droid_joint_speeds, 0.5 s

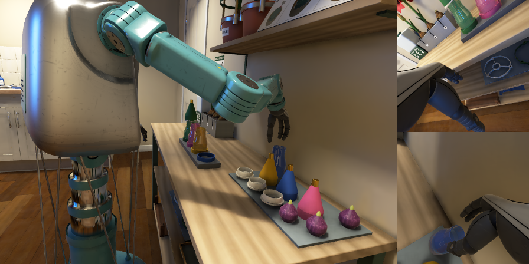R joints 48 49 -39 88 45 -64 26, 586 -354 158, 0 0 -100, 100 -1 0, 62, tips 15 8 124, 21 85 125, 4 85 125. L joints -25 47 -12 128 6 -52 44, 311 302 17, 0 0 -100, -100 0 0, 96, tips 15 12 123, 21 -106 124, 4 -106 125. Torso joints 333. Base. Camera -186 -795 368, 63 74 -24, 77 -64 5

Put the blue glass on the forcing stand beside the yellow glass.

[0.00, -0.01, 0.00, -0.11, 0.01, 0.06, -0.07, 0.36, 0.000, 0.000, 0.000, 0.000, 0.000, 0.000, 0.000, 0.000, 0.000, 0.00, 0.00, 0.00, 0.00, 0.00, 0.00, 0.00, 0.00, 0.000, 0.000, 0.000, 0.000, 0.000, 0.000, 0.000, 0.000, 0.000, 0.000, 0.000, 0.000, 0.000]
